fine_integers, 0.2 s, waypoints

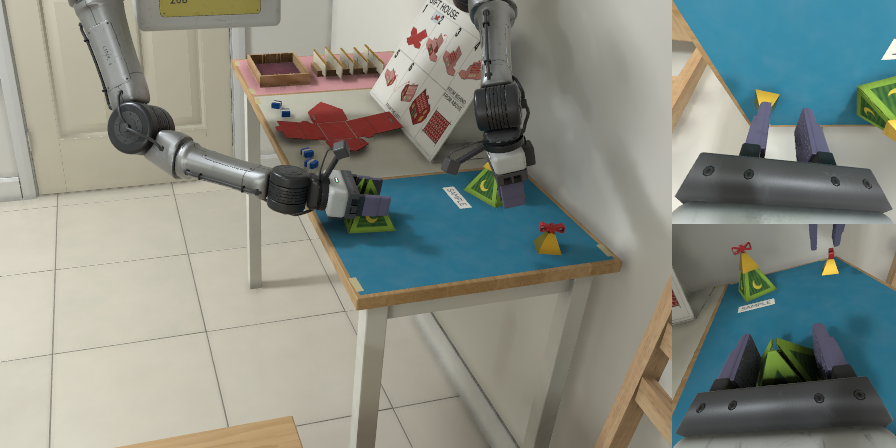R 505 242 51, 12 98 -13, 99 -12 0, 61. L 624 450 95, 7 28 -96, -96 27 1, 30. Camera 1683 -221 739, -82 26 -51, 28 96 4
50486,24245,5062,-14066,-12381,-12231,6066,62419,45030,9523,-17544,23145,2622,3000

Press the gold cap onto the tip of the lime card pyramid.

50544,24168,5069,-14058,-12372,-12236,5392,65383,49270,9693,-17379,23047,2724,3000
